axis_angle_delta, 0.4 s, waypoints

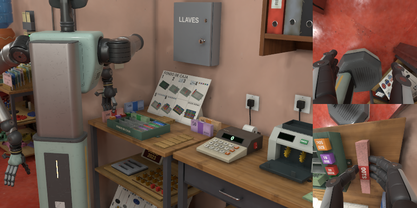R 531 -58 865, -10 -12 -99, 63 76 -16, 21, tips 0 -21 145, 23 17 147, 0 17 147, -23 17 146. L 134 371 573, 0 0 -100, 97 -25 0, 126, tips 0 76 145, 23 -74 147, 0 -74 147, -23 -74 147. Base. Camera -1645 -671 1518, 95 14 -26, 15 -99 0

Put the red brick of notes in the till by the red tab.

right position: -0.5 -0.1 3.0; rotation: -0.02 0.03 1.00 4.4; gripper: 0.4; thumb: 0.0 2.7 -1.3; index: 0.0 -1.5 -0.6; middle: 0.0 -1.6 -0.6; ring: 0.0 -1.5 -0.6
left position: -0.1 -0.1 0.0; rotation: -0.04 -0.33 -0.94 0.8
base: 0.0 0.0 0.0
